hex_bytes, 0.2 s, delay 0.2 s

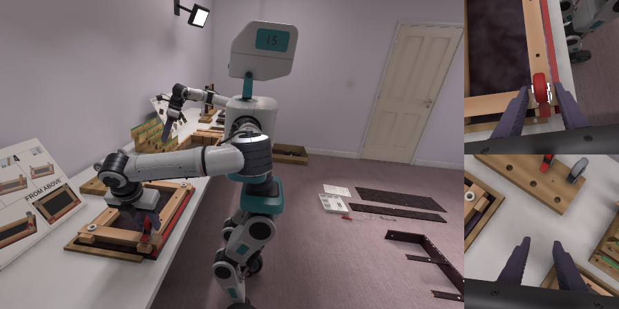R -330 400 1112, -33 94 -11, -30 0 95, 40. L -226 478 551, 6 91 40, 99 0 -14, 46. Base. Camera 569, 2 39 92, 100 -6 0

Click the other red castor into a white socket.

800800800800800800B0A87E7FC6ED800800800A4A800800800
